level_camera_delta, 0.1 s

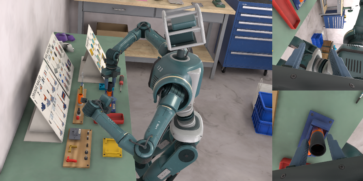R -46 1051 1923, 0 100 0, 77 0 63, 42. L -23 933 1519, 40 37 84, 41 -89 19, 55. Base. Camera 1961, 5 48 87, 99 -11 0

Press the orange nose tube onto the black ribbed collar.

R500470500500500500500 L500500500 B500500500
